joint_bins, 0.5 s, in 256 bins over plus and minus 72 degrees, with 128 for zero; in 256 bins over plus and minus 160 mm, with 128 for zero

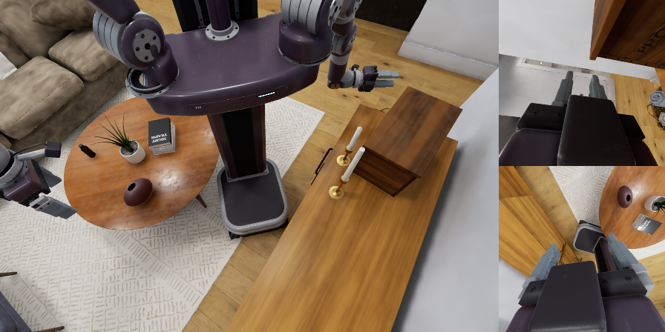R joints 51 10 40 100 1 30 8, 288 -437 478, 0 -1 -100, -87 -49 1, 94. L joints 131 110 35 21 -58 -83 -77, -74 653 221, 28 96 0, 0 0 -100, 34. Torso joints 917. Camera 586 0 974, -48 2 -88, 19 98 -9

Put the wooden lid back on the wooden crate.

128 128 128 128 128 128 128 255 128 127 130 128 134 129 127 92 128
